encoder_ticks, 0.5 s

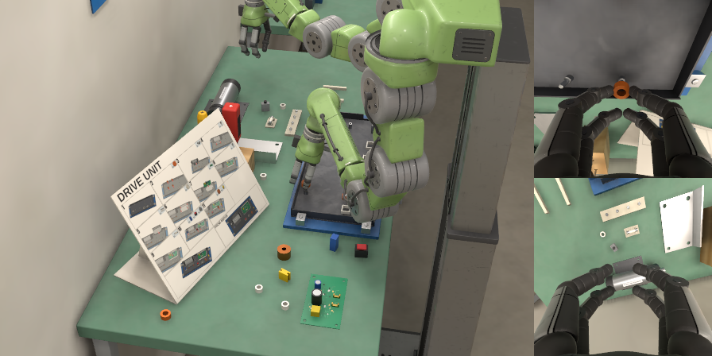R joints 36 32 37 49 109 161 -2, 525 -520 231, 0 0 -100, 26 97 0, 27, tips 18 -21 147, 18 22 147, -18 21 146, -18 -21 146. L joints -60 -10 29 91 121 131 99, 318 -118 63, 23 0 -97, 0 100 0, 19, tips 18 15 147, 18 -20 146, -18 -8 145, -18 8 145. Torso joints 811. Base. Camera 74 1403 1246, 17 -78 -61, -98 -20 -2
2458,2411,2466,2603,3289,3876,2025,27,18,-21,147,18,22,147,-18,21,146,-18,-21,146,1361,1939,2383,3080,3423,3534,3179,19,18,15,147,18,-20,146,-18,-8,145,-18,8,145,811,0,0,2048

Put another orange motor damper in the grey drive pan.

2458,2411,2466,2603,3289,3876,2025,27,19,-21,147,18,23,147,-18,22,146,-18,-22,146,1360,1945,2360,3076,3447,3499,3207,3,18,9,145,18,-14,145,-18,-8,144,-18,8,144,811,0,0,2048
